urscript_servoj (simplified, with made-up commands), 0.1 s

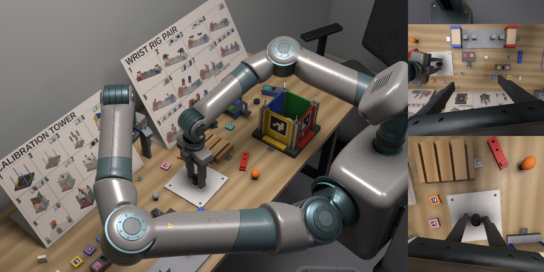R joints 101 -11 -111 78 106 -70 -1, 545 192 24, 0 0 -100, -100 7 0, 48. L joints 123 62 -103 102 108 -102 57, 541 420 258, 0 0 -100, -29 96 0, 128. Torso joints 607. Base. Camera -248 848 1275, 53 -46 -71, -68 -73 -3
right: servoj([1.7612, -0.1959, -1.9319, 1.3620, 1.8492, -1.2285, -0.0223])
right: rq_move(159)
left: servoj([2.1413, 1.0853, -1.8048, 1.7804, 1.8831, -1.7834, 0.9886])
left: rq_move(0)
set_torso([0.607])
set_base([0.000, 0.000, 0.0000])

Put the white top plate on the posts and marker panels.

right: servoj([1.7615, -0.1927, -1.9320, 1.3680, 1.8455, -1.2217, -0.0143])
set_base([0.000, 0.000, 0.0004])
